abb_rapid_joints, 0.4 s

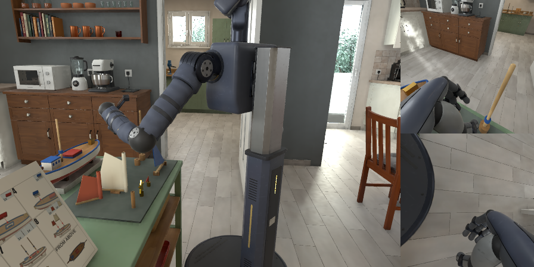R joints -14 9 -1 36 -1 -20 2, 88 -339 417, -56 -15 -81, 83 -6 -56, 31, tips 15 24 124, 21 70 125, 4 70 125, -12 70 122, -28 73 110. L joints 4 43 -1 102 77 -62 11, 498 269 920, -8 -63 -77, -99 12 0, 20, tips 15 -22 124, 15 -71 125, 7 -43 74, -10 -40 66, -22 -39 59. Torso joints 748. Base. Camera -662 956 1286, 67 -69 -27, -72 -70 1
T_ROB_R: MoveAbsJ [-13.9,9.3,-1.0,36.4,-1.2,-19.8,2.0], vmax, fine, tool0;
T_ROB_R: g_MoveTo 30.8;
T_ROB_R: Set_thumb [15.1,24.0,124.0];
T_ROB_R: Set_index [20.9,69.6,125.1];
T_ROB_R: Set_middle [4.1,69.9,124.8];
T_ROB_R: Set_ring [-12.4,70.4,121.7];
T_ROB_R: Set_little [-27.7,72.7,109.6];
T_ROB_L: MoveAbsJ [3.9,43.0,-0.6,102.3,77.4,-61.9,10.8], vmax, fine, tool0;
T_ROB_L: g_MoveTo 20.0;
T_ROB_L: Set_thumb [15.4,-22.3,123.9];
T_ROB_L: Set_index [15.3,-71.5,125.4];
T_ROB_L: Set_middle [6.6,-43.2,73.6];
T_ROB_L: Set_ring [-9.8,-40.3,65.8];
T_ROB_L: Set_little [-21.7,-39.4,59.1];
Set_torso [748.3];
Set_base [0.0,0.0,0.0];

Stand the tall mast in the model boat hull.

T_ROB_R: g_MoveTo 31.1;
T_ROB_R: Set_thumb [15.2,23.7,124.0];
T_ROB_R: Set_index [20.9,69.7,125.1];
T_ROB_R: Set_middle [4.1,70.0,124.9];
T_ROB_R: Set_ring [-12.5,71.2,121.7];
T_ROB_R: Set_little [-27.5,72.7,109.6];
T_ROB_L: MoveAbsJ [3.7,38.2,-4.8,96.8,76.3,-58.1,4.2], vmax, fine, tool0;
T_ROB_L: Set_thumb [15.5,-22.3,123.9];
T_ROB_L: Set_index [15.3,-71.7,125.3];
T_ROB_L: Set_middle [6.5,-43.4,73.4];
T_ROB_L: Set_ring [-9.8,-40.2,65.8];
T_ROB_L: Set_little [-21.5,-39.4,59.2];
